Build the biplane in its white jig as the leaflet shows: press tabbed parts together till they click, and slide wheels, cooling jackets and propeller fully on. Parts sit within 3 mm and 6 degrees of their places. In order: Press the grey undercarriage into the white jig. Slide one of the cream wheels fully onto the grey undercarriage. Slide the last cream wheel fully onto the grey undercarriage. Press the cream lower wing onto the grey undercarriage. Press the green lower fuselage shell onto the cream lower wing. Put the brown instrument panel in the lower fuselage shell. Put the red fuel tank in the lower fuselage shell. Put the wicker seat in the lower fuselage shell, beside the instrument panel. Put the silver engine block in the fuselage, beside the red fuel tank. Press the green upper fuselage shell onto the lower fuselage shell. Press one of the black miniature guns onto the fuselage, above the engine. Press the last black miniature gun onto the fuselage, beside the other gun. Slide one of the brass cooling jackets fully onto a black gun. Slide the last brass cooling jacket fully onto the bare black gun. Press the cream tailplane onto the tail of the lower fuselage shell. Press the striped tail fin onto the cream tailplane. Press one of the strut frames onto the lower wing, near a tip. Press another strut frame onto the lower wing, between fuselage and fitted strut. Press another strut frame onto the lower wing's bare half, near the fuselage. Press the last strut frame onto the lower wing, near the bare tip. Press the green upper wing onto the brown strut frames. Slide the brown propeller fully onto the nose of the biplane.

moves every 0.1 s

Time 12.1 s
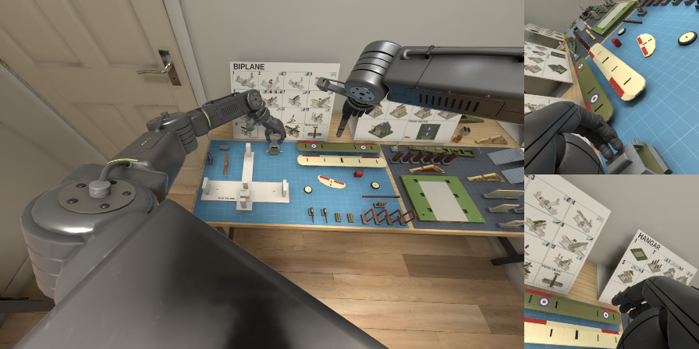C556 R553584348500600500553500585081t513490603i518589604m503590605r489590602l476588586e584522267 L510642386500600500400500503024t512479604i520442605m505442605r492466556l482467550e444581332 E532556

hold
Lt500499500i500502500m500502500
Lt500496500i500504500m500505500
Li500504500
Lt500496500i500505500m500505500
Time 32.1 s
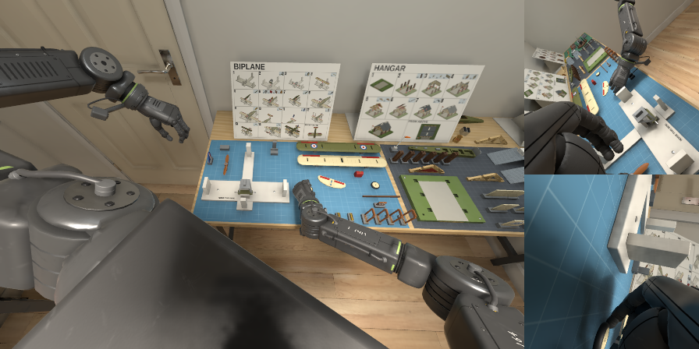C556 R541654335558559556431499573017t512519605i512559605m505537562r491534555l482533550e586596252 L437595344500600499400500504020t513477605i520445605m506444606r492466555l482467550e385528284 E532556

Rt501515496i502485496r500500498
Rt501516496i502485496m500500497r500500498
Rm500500497r500500498l501500498
R500497499r500500498
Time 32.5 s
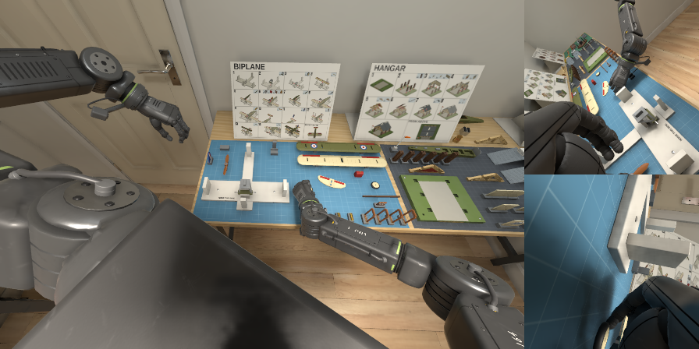C556 R541654335558559556431499573015t512519604i513558605m505537558r492534552l483533547e586596252 L437595344500600499400500504020t513477605i520445605m506444606r492466555l482467550e385528284 E532556

R500493499m500500497r500500498l500500498
R500486499e505492504
R500479499m500500498r500500498l500500498e507488505
R500475499m500500498r500500498
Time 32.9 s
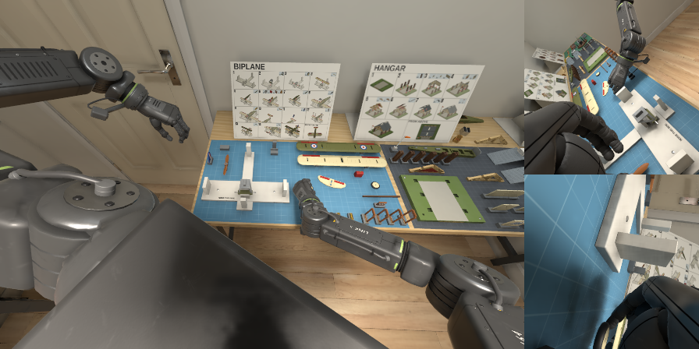C556 R540650335558559556431499572015t512519604i513558605m505537555r492534550l482533545e587595252 L437595344500600499400500504020t513477605i520445605m506444606r492466555l482467550e385528284 E532556

R501476499
R501482499
R500489499t502515496m500501499r500501499l500501499
hold
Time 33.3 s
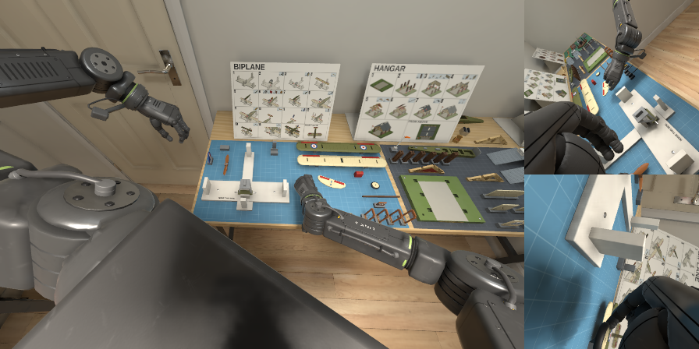C556 R540645335558559556431499573015t512520604i513558605m505537553r492534549l482533544e589592253 L437596344500600499400500504020t513477605i520445605m506444606r492466555l482467550e385528284 E532556

hold
hold
Rr500501499l500501499
hold
R497495498500500502500
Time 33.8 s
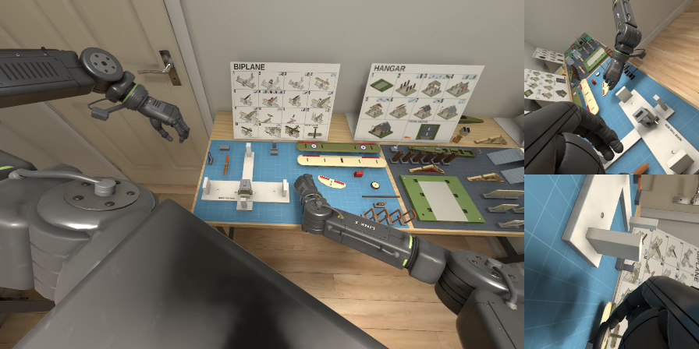C556 R540644335558559556431499573016t513520604i513558605m505538553r492535548l482535543e589592253 L437596344500600499400500504020t513477605i520445605m506444606r492466555l482467550e385528284 E532556

R493489498500501505500
R484478497499502510500
R476468496498503516500
R469464495497504523500e499495505
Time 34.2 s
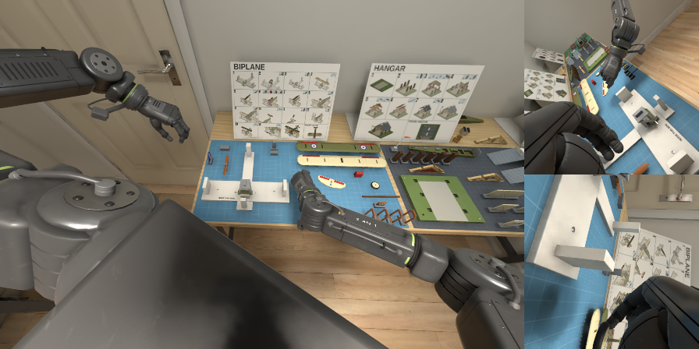C556 R536639335553565554433493574016t513520604i513558605m505538553r492535547l482535543e589591254 L437596344500600499400500504020t513477605i520445605m506444606r492466555l482467550e385528284 E532556

R465467494496505530500
R466476494495506535500
R469486494494507539500
R471493495494507541500
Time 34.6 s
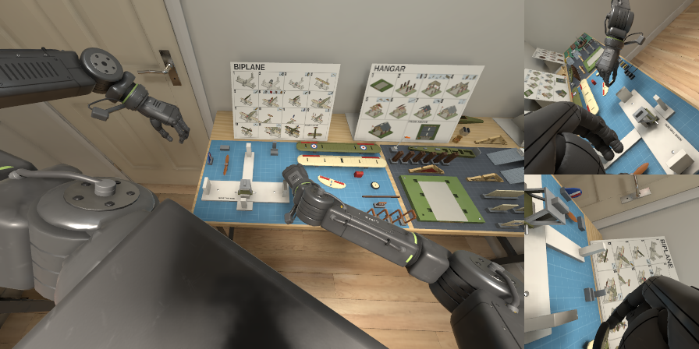C556 R524631333529583547444475579016t513520604i513558605m505538553r492535547l482535543e588593253 L437596344500600499400500504020t513477605i520445605m506444606r492466555l482467550e385528284 E532556

R473497495494507543500
R473498495494507543500e491525481
R473499495494507543500e489526480
R473501495494507543500e485528479
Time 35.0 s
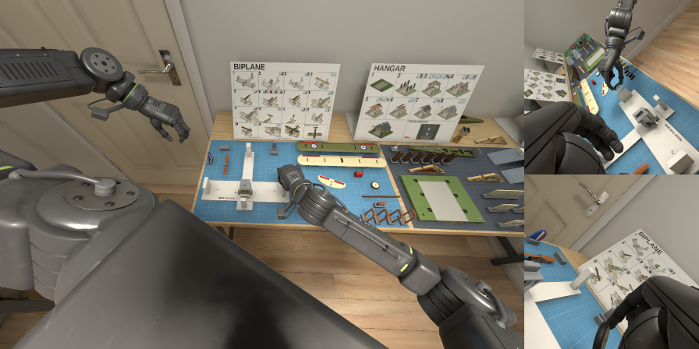C556 R513630331486591539470458586016t513520604i513558605m505538553r492535547l482535543e585600247 L437595344500600499400500504020t513477605i520445605m506444606r492466555l482467550e385528284 E532556

R472504495494507542500e479531476
R468515494495507539500e469535473
R465528493495507535500
R468537493497505527500
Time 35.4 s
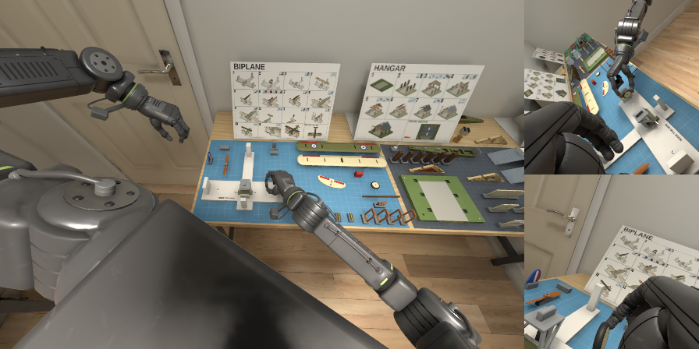C556 R501635330452580536495457590016t513520604i513558605m505538553r492535547l482535543e577611240 L437595344500600499400500504020t513477605i520445605m506444606r492466555l482467550e385528284 E532556

R475539494498504520500
R485535495499502511500
R492528497
R497518498
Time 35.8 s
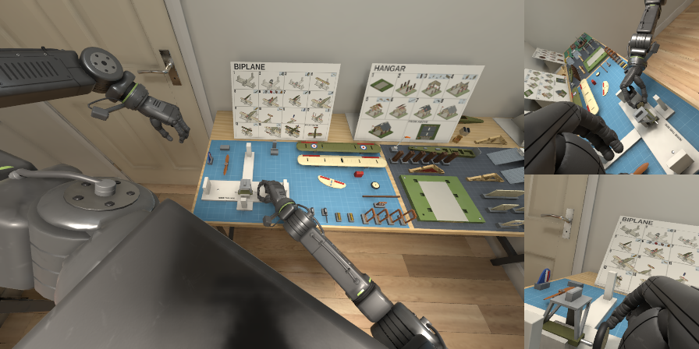C556 R496646329442573536503458591016t513520604i513558605m505538553r492535547l482535543e567618233 L437595344500600499400500504020t513477605i520445605m506444606r492466555l482467550e385528284 E532556

L501499499
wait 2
R500500498
hold
R501500499500500501500
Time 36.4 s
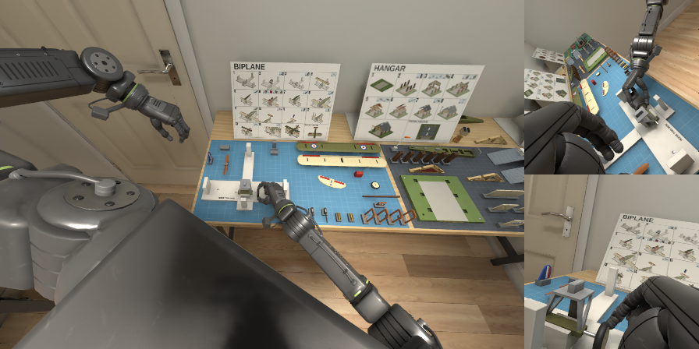C556 R496648329442573536503458591016t513520604i513558605m505538553r492535547l482535543e566618233 L437595344500600499400500504020t513477605i520445605m506444606r492466555l482467550e385528285 E532556

R501500499500499501500t500515497r499501499
hold
R501500499500499501500
R500500499
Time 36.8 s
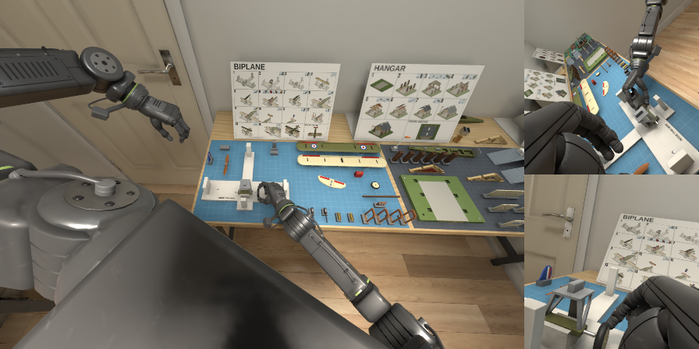C556 R496648329441573535502458591016t512520605i513558605m505538553r491536547l482535543e566618233 L437595344500600499400500504020t513477605i520445605m506444606r492466555l482467550e385528284 E532556

R498499499
R496499499
R496499499
R496499499
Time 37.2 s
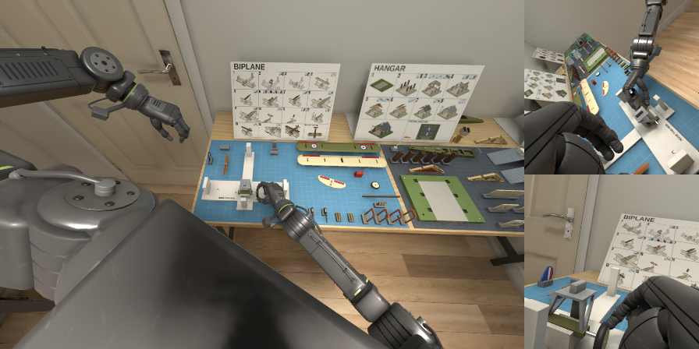C556 R495648329441573535502458591016t512520605i513558605m505538553r491536547l482535543e566618233 L437595344500600499400500504020t513477605i520445605m506444606r492466555l482467550e385528285 E532556

hold
hold
hold
hold
R497500498501502498500
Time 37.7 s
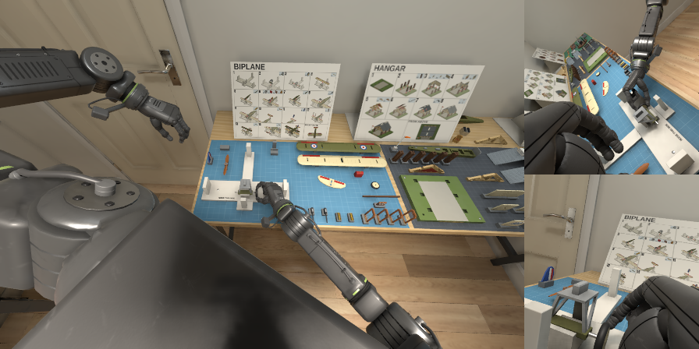C556 R494648329441573535502458591016t511520605i513558605m505538553r491536547l482535543e565618233 L437595344500600499400500504020t513477605i520445605m506444606r492466555l482467550e385528285 E532556

R494499498500504496500t503515496
R492499498500504496500
R492499499
R494499499
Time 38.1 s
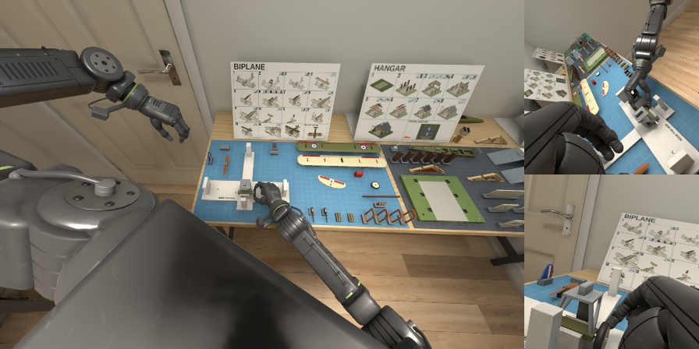C556 R492648329444575537504458591015t513520604i512559605m505538553r491536547l482535543e561620232 L437595344500600499400500504020t513477605i520445605m506444606r492466555l482467550e385528285 E532556

R496499499
hold
R498500499
hold
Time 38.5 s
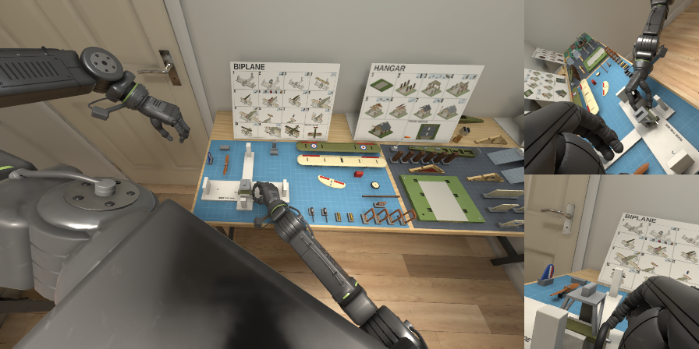C556 R491648329445575537504458591015t512520604i512558605m505538553r491536547l482535543e560620232 L437595344500600499400500504020t513477605i520445605m506444606r492466555l482467550e385528285 E532556

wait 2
Rt501507499i501492499
R500499499t501500500i500499500
Rt500499500i500501500
Rt500499500i500501500
R502497497t500498500i500502500
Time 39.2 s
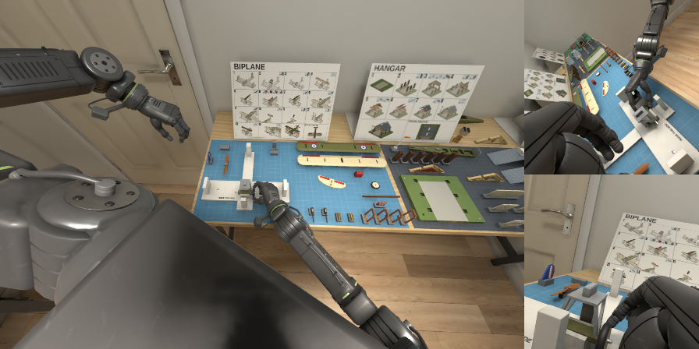C556 R491648329445575537504458591019t512518605i512561605m505538553r491536547l482535543e560620232 L437595344500600499400500504020t513477605i520445605m506444606r492466555l482467550e385528285 E532556

R505493495t500497500i500503500
R510487492t501494500i501506500m500499504r500499503l500499503
R512481491m500500505
R512476491m500500505r500498506l501499505
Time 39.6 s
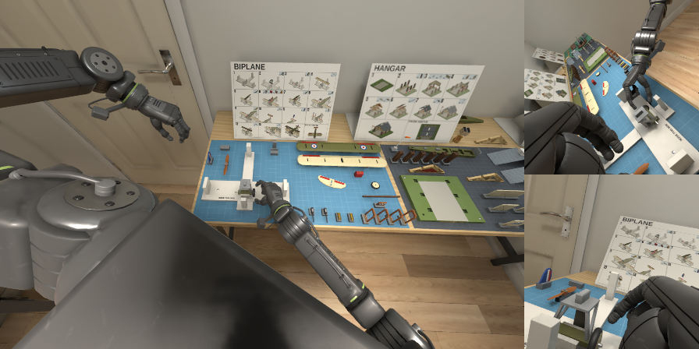C556 R494644327445575537504458591027t512513605i513566605m505537557r491535550l481534545e563620231 L437595344500600499400500504020t513477605i520445605m506444606r492466555l482467550e385528285 E532556

R510472492i500501500m500500505r500500503l500500503
R506474495m500499504r500500503l500500502e514494504
R503479497m500499503l500500501e510495505
R501487498m500500502r500500502l500500501e505497505
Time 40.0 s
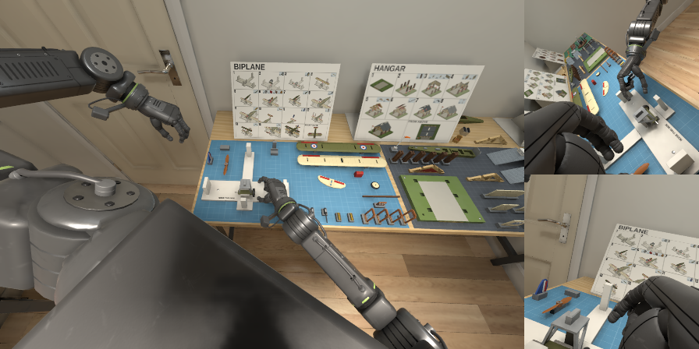C556 R496637326445575537504458591027t512512605i513567605m505536561r491535553l481534548e568618231 L437595344500600499400500504020t513477605i520445605m506444606r492466555l482467550e385528285 E532556

Re502499503
Rl501500501
hold
Rr500499501
hold
Rl500499501 B500498502
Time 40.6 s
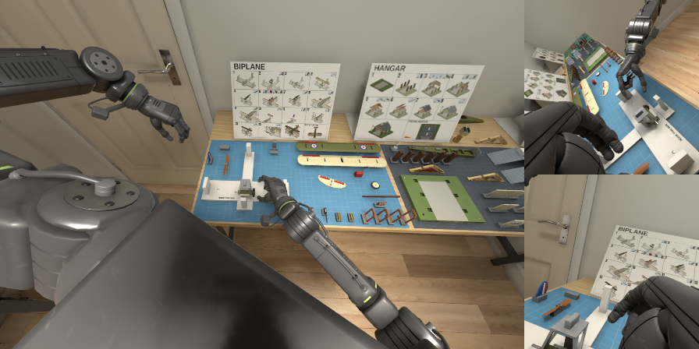C556 R496635326445575537504458591027t512512605i513567605m505537562r491534555l482534549e569618231 L437595344500600499400500504020t513477605i520445605m506444606r492466555l482467550e385528285 E532556

B500491509
B501480518
B503468528
B504458536
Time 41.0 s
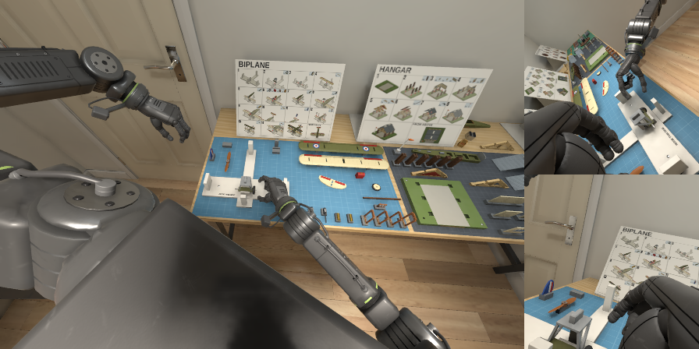C556 R497635325445575537504458591027t512512605i513567605m505537562r491534555l482533550e572618230 L438596344500600499400501504020t513477605i520445605m506444606r492466555l482467550e388528281 E532556

B505450544
B506444550
B507438555
B507434558
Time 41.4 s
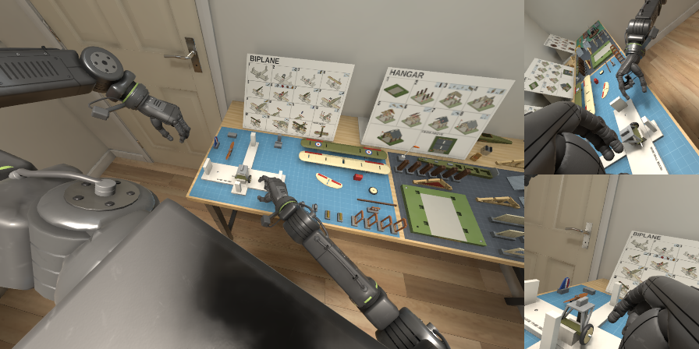C556 R496635326445575537504458591027t512512605i513567605m505537562r491534555l482533550e569618231 L437595344500600499400500504020t513477605i520445605m506444606r492466555l482467550e386528284 E532556

B508433560
B508433560
B508435558
B507439554
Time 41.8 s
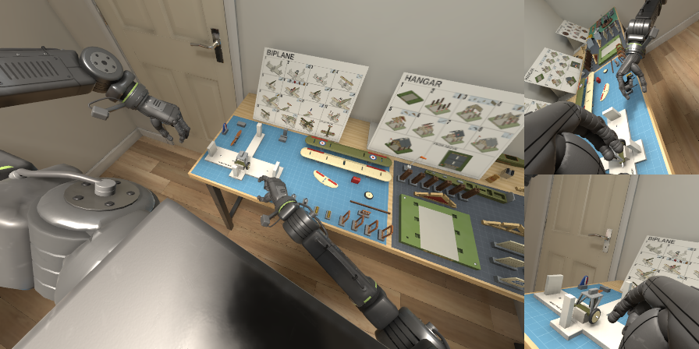C556 R496635326445575537504458591027t512512605i513567605m505537562r491534555l482533550e568618232 L437595345500600500400500504020t513477605i520445605m506444606r492466555l482467550e385528285 E532556

B506444549
B504451543
B503460535
L499500499 B503470527
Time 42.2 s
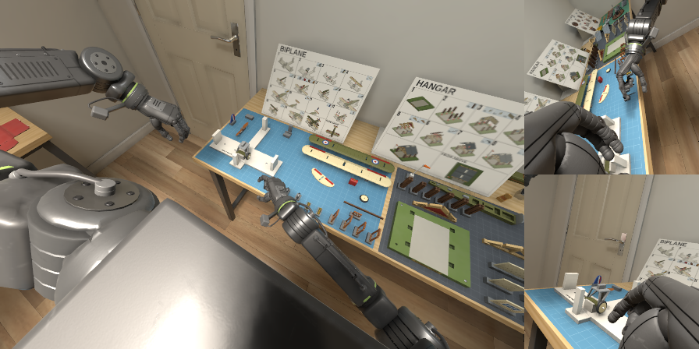C556 R495635326445575537504458591027t512512605i513567605m505537562r491534555l482533550e568618232 L437595345500600500400500504020t513477605i520445605m506444606r492466555l482467550e384528285 E532556

B502481517
B501492508
hold
hold
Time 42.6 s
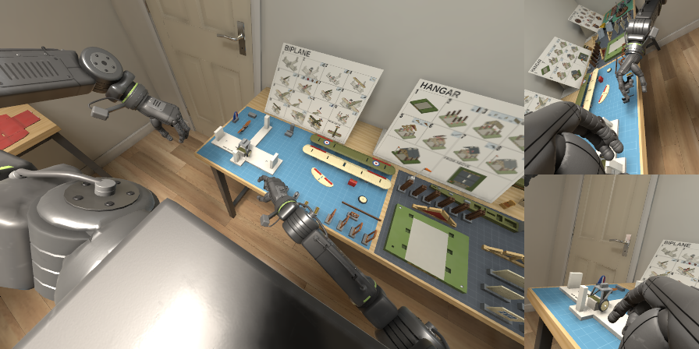C556 R495635326445575537504458591027t512512605i513567605m505537562r491534555l482533550e568618232 L437595345500600500400500504020t513477605i520445605m506444606r492466555l482467550e384528285 E532556

hold
hold
hold
hold
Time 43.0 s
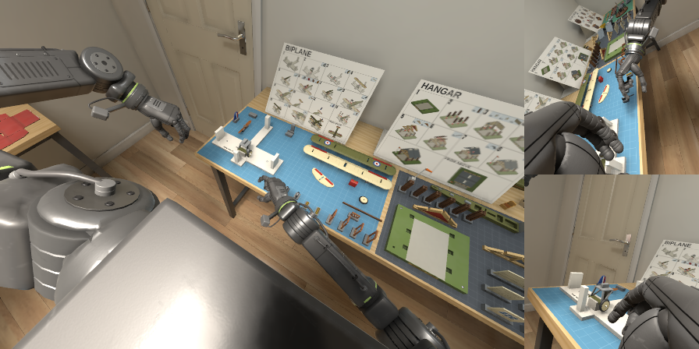C556 R496635326445575537504458591027t512512605i513567605m505537562r491534555l482533550e569618231 L437595344500600500400500504020t513477605i520445605m506444606r492466555l482467550e385528285 E532556

hold
hold
hold
hold
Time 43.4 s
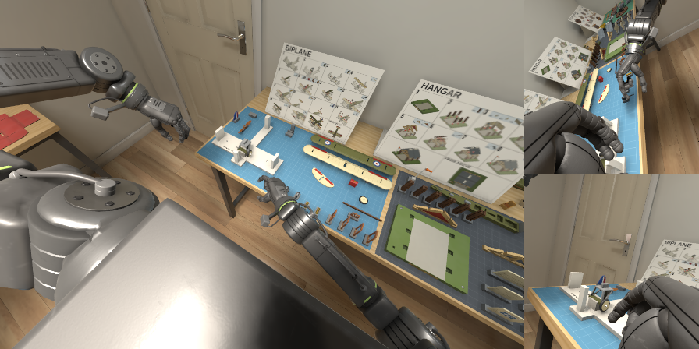C556 R496635326445575537504458591027t512512605i513567605m505537562r491534555l482533550e569618231 L437595344500600499400500504020t513477605i520445605m506444606r492466555l482467550e385528284 E532556

Li501499500
Lt500503500i500495501m500503498
Lt499512502i498485503m499513489
Lt500524501i496475501m499520473
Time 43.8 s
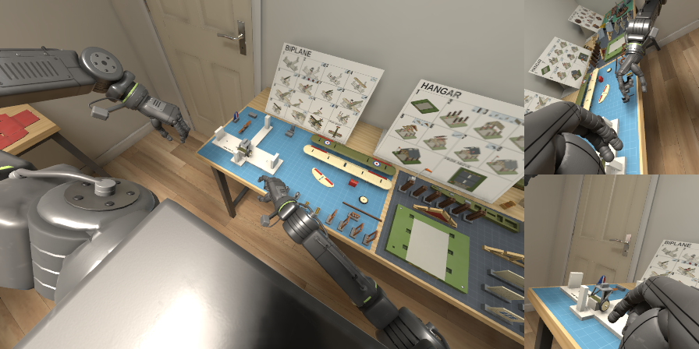C556 R496635326445575537504458591027t512512605i513567605m505537562r491534555l482533550e569618231 L437595344500600499400500504022t513479605i520442606m505446604r492466555l482467550e385528285 E532556

Lt500528498i496473497m500515464
Lt501522497i495482496m501506471
Lt500512497
Lm500499494
